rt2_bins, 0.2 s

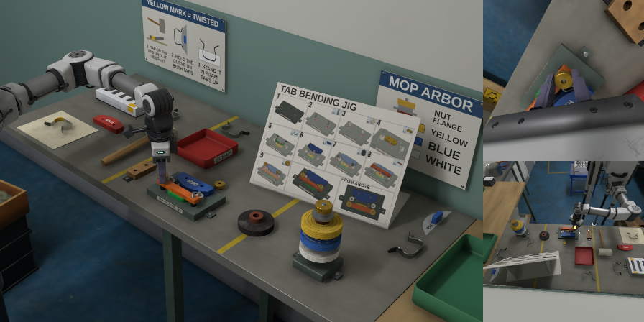R 577 -323 864, 0 0 -100, 64 76 0, 29. Base. Camera -416 -1463 1816, 65 56 -52, 66 -75 2

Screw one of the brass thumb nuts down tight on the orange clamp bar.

0 128 128 128 129 128 128 156 128 128 128
